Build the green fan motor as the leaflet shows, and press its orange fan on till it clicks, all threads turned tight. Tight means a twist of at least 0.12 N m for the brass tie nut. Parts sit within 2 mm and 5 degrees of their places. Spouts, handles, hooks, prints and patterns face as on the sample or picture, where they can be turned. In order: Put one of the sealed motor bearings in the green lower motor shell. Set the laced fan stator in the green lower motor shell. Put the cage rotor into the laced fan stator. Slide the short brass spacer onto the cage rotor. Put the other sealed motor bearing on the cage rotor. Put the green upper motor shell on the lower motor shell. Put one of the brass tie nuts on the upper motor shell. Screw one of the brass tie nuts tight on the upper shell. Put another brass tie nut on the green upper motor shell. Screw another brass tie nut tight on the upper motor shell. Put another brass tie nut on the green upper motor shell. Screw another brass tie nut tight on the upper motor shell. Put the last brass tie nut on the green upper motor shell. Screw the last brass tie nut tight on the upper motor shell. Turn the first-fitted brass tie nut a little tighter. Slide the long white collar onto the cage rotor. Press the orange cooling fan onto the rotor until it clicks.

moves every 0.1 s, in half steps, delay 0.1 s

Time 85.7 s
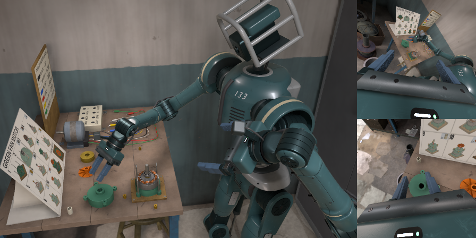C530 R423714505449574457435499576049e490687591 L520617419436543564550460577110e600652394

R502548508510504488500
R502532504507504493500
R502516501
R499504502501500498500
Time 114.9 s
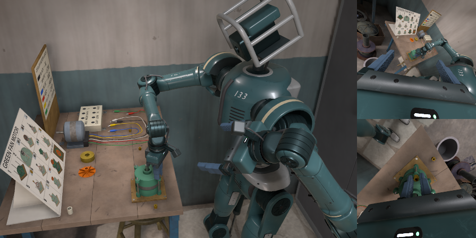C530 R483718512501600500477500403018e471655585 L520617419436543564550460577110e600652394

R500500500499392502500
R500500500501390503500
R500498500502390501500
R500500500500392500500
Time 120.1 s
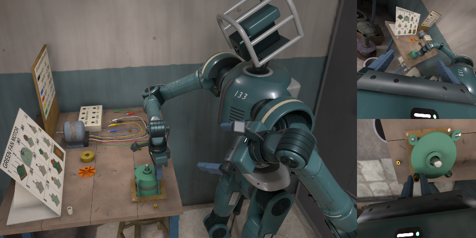C530 R483718512500600500461500592018e476668586 L520617419436543564550460577110e600652394

R500500500500390500500
R500500500500390500500
R500500500500392500500
R500500500499392502500
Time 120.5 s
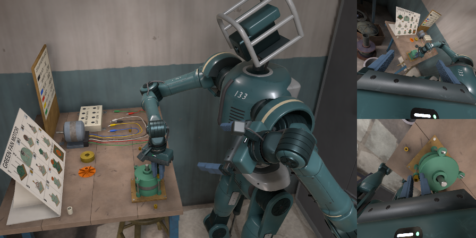C530 R483718512501600500406501533018e474663586 L520617419436543564550460577110e600652394

R500500500499390502500
R500500500500390500500
R500500500502390501500
R500500500502390501500
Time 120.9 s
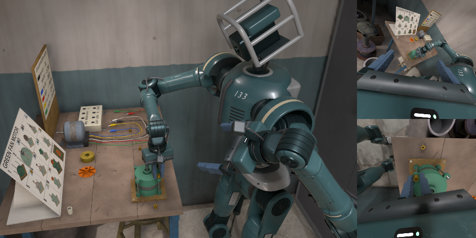C530 R483718512501600500412501452018e472659586 L520617419436543564550460577110e600652394

R501498498500390500500
R500500500500392500500
R500500500500392500500
R500500500500390500500
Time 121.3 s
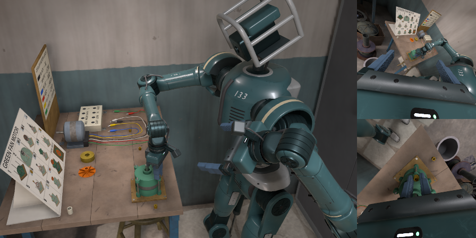C530 R483718512501600500476500403018e471655585 L520617419436543564550460577110e600652394

R500500500500390500500
R500500500500390500500
R500500500499390502500
R500500500499392502500
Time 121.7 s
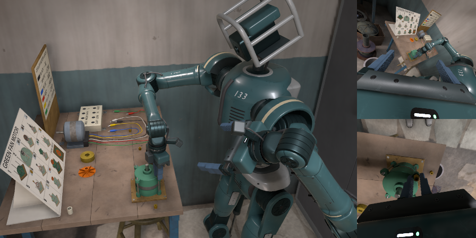C530 R483718512501600500557499418018e470651585 L520617419436543564550460577110e600652394

R500498500502400501500
R500500500502436501500
hold
hold
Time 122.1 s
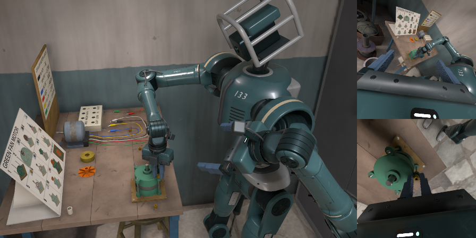C530 R483718512501600500593499463018e470648584 L520617419436543564550460577110e600652394

hold
R500500500500524500489
R500500500500552500500
R500500500500580500500
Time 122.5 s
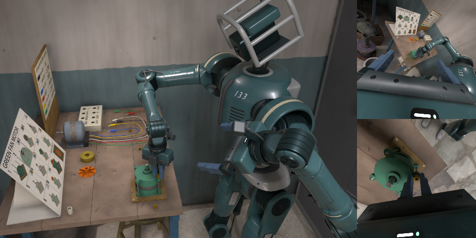C530 R483718512501600500587499452014e470649584 L520617419436543564550460577110e600652394

R500500500498600499500
R500500500498608499500
R500500500499608497500e503510499
R500500500499608497504
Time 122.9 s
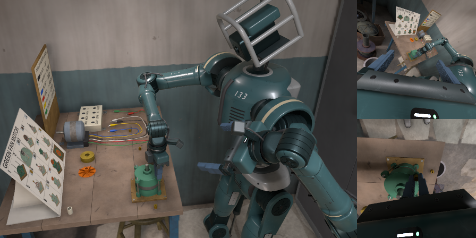C530 R483718512501600500531500405011e470652585 L520617419436543564550460577110e600652394

R500500500500608500500
R501500498500610500500
R501500498498610499500
R501500498498610499500
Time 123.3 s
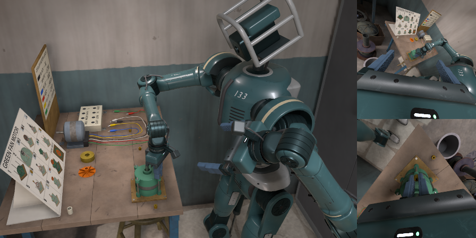C530 R483718512501600500450501413011e471655585 L519617419436543564550460577110e600652394

R501500498498608499500
R501500498498608499500
R499500497498610499500
R499500497498610499500
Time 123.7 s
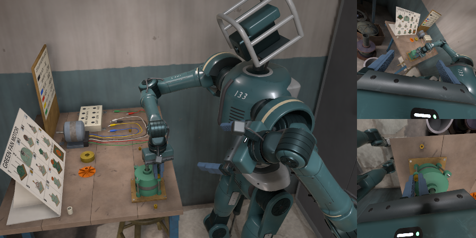C530 R483718512501600500402501478011e472659586 L520617419436543564550460577110e600652394

R499500497498604499500
R499500497500578500500
R498500499500550500500
R498500499498540499500
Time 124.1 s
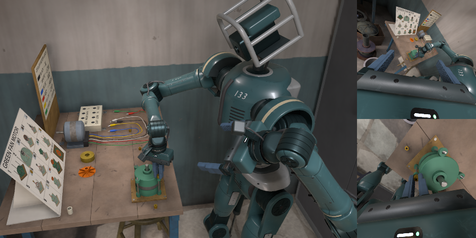C530 R483718512501600500410501544011e474663586 L520617419436543564550460577110e600652394

R498500499500538500500
R498500499500536500500
R498500499500540500500
R498500499500566500500
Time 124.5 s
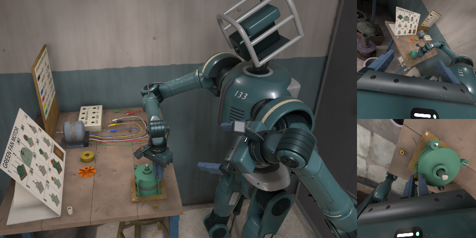C530 R483718512501600500427501568011e475665586 L520617419436543564550460577110e600652394

R498500499498594499500
R498500499498606499500
R498500499500608500500e508518498
R498500499500610500500
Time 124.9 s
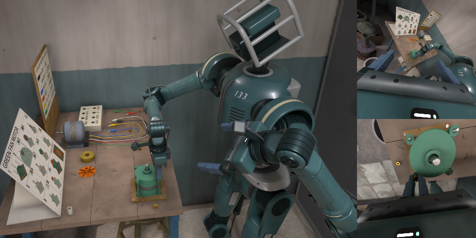C530 R483718512501600500488500599011e477669586 L520617419436543564550460577110e600652394

R497500501500610500500
R497500501498610499500
R497500501499602497500
R497500501501562498500
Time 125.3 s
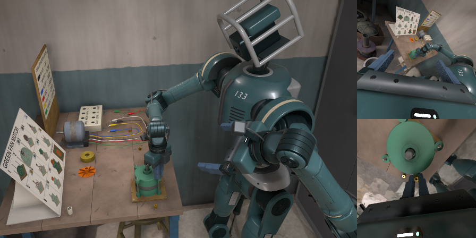C530 R483718512501600499565500576011e479674586 L520617419436543564550460577110e600652394

R497500501500522500500
hold
hold
R499500502500474500510
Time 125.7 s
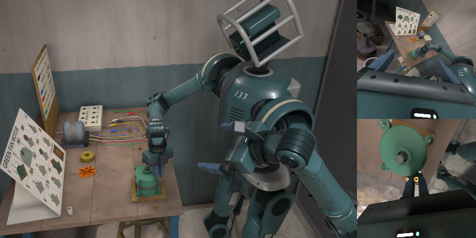C530 R483718512501600500579499562011e480677585 L520617419436543564550460577110e600652394

R497500501501446503507
R499500502499420502500
R500500500500400500500
R500500500502392501500
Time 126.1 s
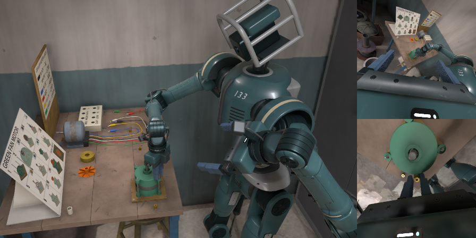C530 R483718512501600500542500591018e479674586 L519617419436543564550460577110e600652394

R501500498500390500500
R500500500500390500500
R500500500499392502500
R500500500499392502500
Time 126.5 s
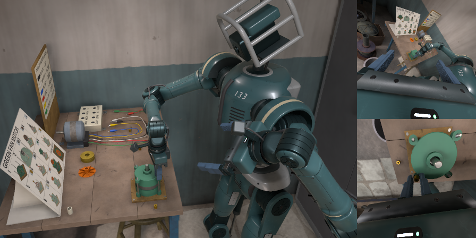C530 R483718512501600500461500592018e476668586 L520617419436543564550460577110e600652394

R502500501500390500500
R500500500500390500500
R500500500500392500500
R500498500500392500500
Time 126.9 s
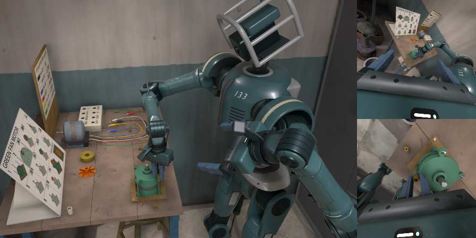C530 R483718512501600500405501533018e474663586 L520617419436543564550460577110e600652394

R500500500499390502500
R500500500499390502500
R500500500500392500500
R500500500502390501500
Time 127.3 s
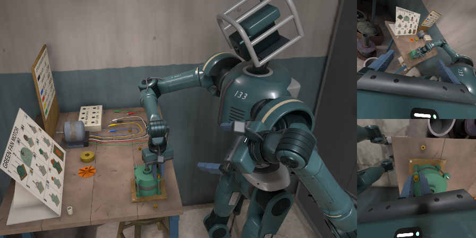C530 R483718512501600499412500452018e472659586 L520617419436543564550460577110e600652394

R501500498502390501500
R501500498500390500500
R500500500500392500500
R499500502500392500500
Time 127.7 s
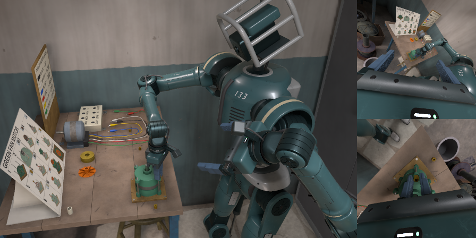C530 R483718512501600500477500403018e471655585 L520617419436543564550460577110e600652394

R500500500500390500500
R500500500499390502500
R500498500499392502500
R500500500502392501500
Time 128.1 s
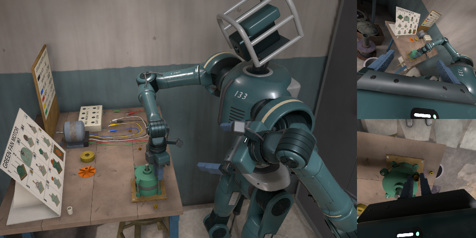C530 R483718512501600499557499418018e470651585 L520617419436543564550460577110e600652394

R500500500502398501500
R500500500500436500500
R500500500500478500500
hold
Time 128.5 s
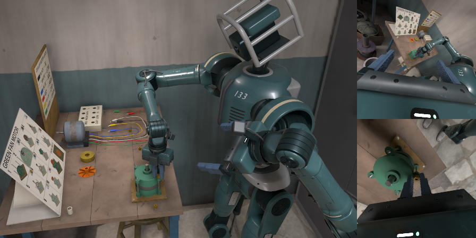C530 R483718512501600500593499464018e470648584 L520617419436543564550460577110e600652394

hold
R500500500500526500489
R500500500500554500500
R500500500500578500500
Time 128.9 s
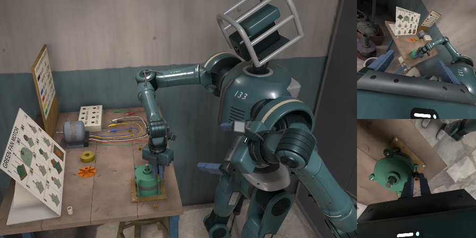C530 R483718512501600500587499451013e470649584 L520617419436543564550460577110e600652394

R500500500498598499500
R500500500498608499500e502510504
R500500500499604497500
R500500500499578497504
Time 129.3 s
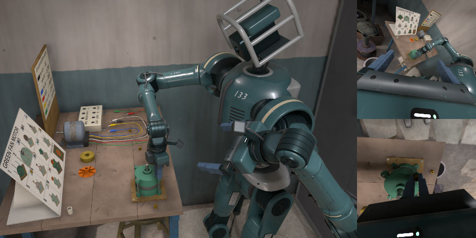C530 R483718512501600500532500405011e470651585 L520617419436543564550460577110e600652394

R500500500500552500500
R500500500500540500500
R500500500500536500500
R500500500500534500500
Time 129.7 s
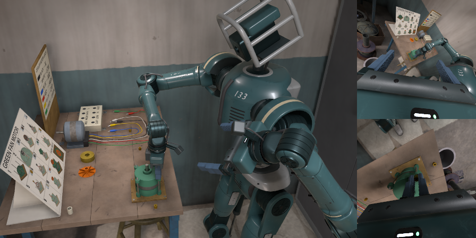C530 R483718512501600500492500400011e471653585 L520617419436543564550460577110e600652394

R500500500498536499500
R500500500500492500500
hold
hold
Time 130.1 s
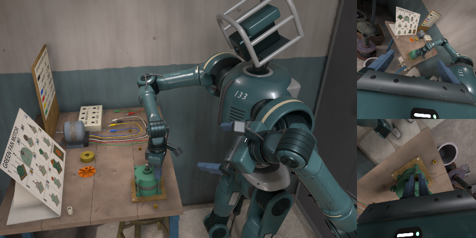C530 R483718512501600500485500401011e471654585 L520617419436543564550460577110e600652394

hold
hold
R500500500500500500510
R500500500500500500509
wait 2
